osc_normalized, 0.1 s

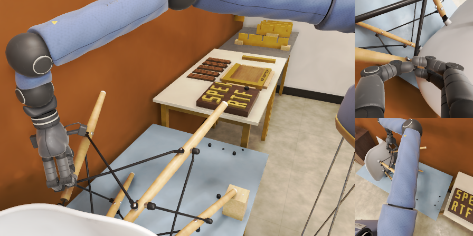R 945 -47 355, -12 9 -99, -13 99 10, 0, tips 0 -12 159, 15 5 157, -15 13 161. Base. Camera 686 528 889, -5 -86 -51, -100 6 0

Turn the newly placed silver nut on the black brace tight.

[0.005, 0.007, -0.002, 0.007, -0.004, -0.268, 1.00, 0.000, 0.000, 0.000, 0.000, 0.000, 0.000, 0.000, 0.000, 0.000, 0.000, 0.000, 0.000]
